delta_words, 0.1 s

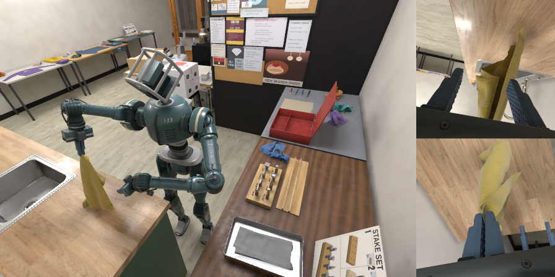R -634 578 700, -15 95 -27, 59 30 74, 2. L -471 768 649, -73 56 39, -47 0 -88, 60. Base. Camera 1005, -4 61 79, 100 7 0

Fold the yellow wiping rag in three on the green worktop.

R right 4 up 27 near 4 tipnear 1 ccw 4 tipleft 2 close 2 L right 0 B500500500
